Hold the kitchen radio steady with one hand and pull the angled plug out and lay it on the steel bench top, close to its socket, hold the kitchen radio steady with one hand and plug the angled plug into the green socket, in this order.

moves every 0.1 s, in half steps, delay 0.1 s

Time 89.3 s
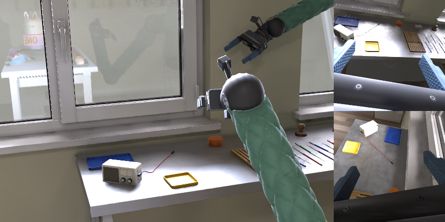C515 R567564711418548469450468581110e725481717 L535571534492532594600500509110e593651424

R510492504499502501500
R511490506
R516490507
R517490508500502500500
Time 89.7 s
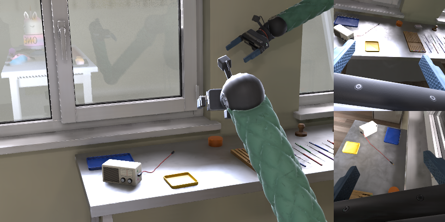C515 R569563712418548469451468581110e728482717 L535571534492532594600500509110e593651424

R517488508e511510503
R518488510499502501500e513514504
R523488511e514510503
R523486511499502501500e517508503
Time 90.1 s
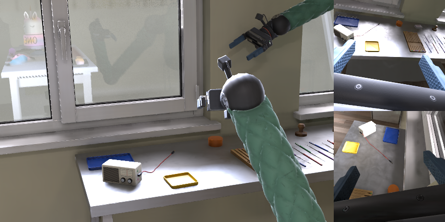C515 R573561715417547470453469582110e733483717 L535571534492532594600500509110e592651424

R524488512499504501500e518512504
R527488512499504501500e520512503
R528486511499502501500e523514503
R528488511497502503500e523516503
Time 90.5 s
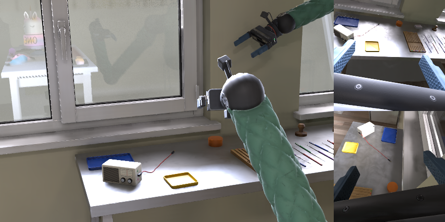C515 R578559718416546471455469584110e740485716 L535571534492532594600500509110e592651424

R530488512496504501500e524518501
R528488511496504501500e525518503
R530490510e525520503
R531490511497502500500e527524504
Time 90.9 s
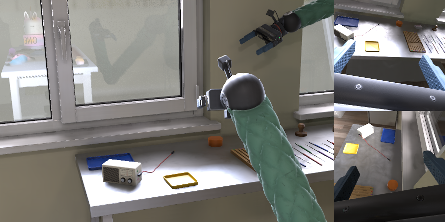C515 R584557721414544472457471586110e747489716 L535570534492532594600500509110e592651424

R533490510496504501500e530528504
R531492508494502503500e530528504
R530494507494502503500e527530504
R528494505496502501500e527532504
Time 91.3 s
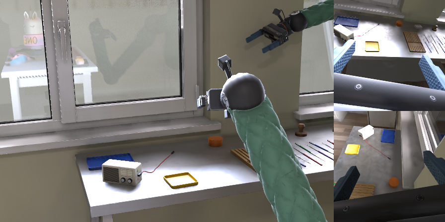C515 R591556723413541472459474587110e756494716 L535571534492532594600500509110e592651424

R528496503496502501500e527534504
R527498498496502501500e526536505
R525498497493500501500e524540507
R524500496493500501500e523544508
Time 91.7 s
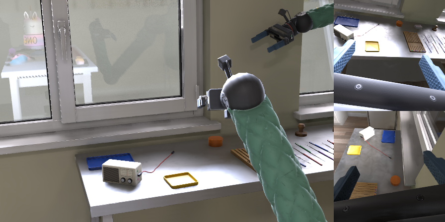C515 R596556725413540472461476589110e764501716 L535570534492532594600500509110e592651424

R521502496496500501500e520546508
R518502493496500501500e518548510
R515504490493500501500e516548510
R514504486493498501500e513550510
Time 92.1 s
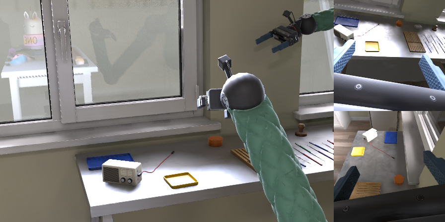C515 R601557724412537470461480590110e770511716 L535570534492532594600500509110e592651424

R511506483494498500500e509554511
R508504483494498500500e509552511
R505504480493496501500e503558514
R501506479e500556514
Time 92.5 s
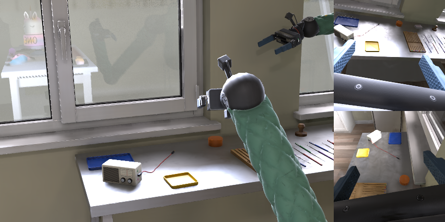C515 R602559721412535468460484590110e774522718 L535570534492532594600500509110e592651424

R498506476496496501500e493558516
R494506472494496500500e489560517
R493506470494496500500e483556517
R490504468496494499500e482558519
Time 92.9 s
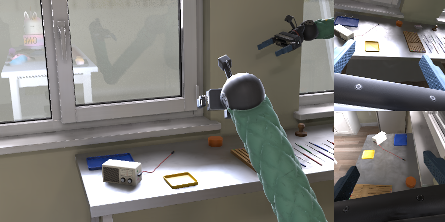C515 R601561716413533463458488590110e774533720 L535571534492532594600500509110e592651424

R488502466497494500500e480554517
R485502463497494500500e476554519
R483500461497494500500e472556520 L501498496
R480498461499494499500
